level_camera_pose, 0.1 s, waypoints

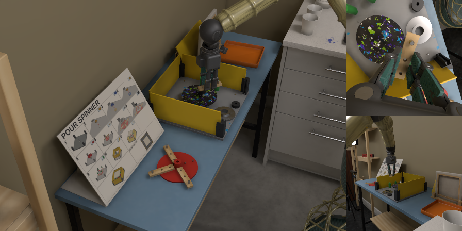R 132 1018 1411, 1 100 0, 37 0 -93, 21. Base. Camera 1173, 0 64 77, 100 1 0
R533755603501600500537500407021 B500500500

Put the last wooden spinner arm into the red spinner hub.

R529755588500600500535500406000
